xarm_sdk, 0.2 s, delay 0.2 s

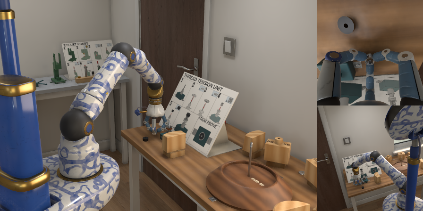R 607 87 14, 0 1 -100, 86 51 0, 16, tips 0 -17 132, 13 8 132, -14 8 132. Base. Camera -723 -926 719, 76 57 -32, 60 -80 0
arm.set_servo_cartesian([606.6, 86.9, 14.5, -179.9, -0.4, 120.4])
arm.set_gripper_position(94)
arm.move_thumb(0.0, -16.6, 132.4)
arm.move_index(13.2, 7.5, 132.3)
arm.move_middle(-13.8, 7.7, 132.0)
base.move(0.0, 0.0, 0.0)

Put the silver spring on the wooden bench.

arm.set_servo_cartesian([605.9, 86.4, 4.2, -180.1, -0.4, 120.4])
arm.set_gripper_position(7)
arm.move_thumb(0.0, -15.2, 131.4)
arm.move_index(9.8, 5.9, 130.4)
arm.move_middle(-10.9, 6.2, 130.3)
base.move(0.2, 0.0, 0.0)
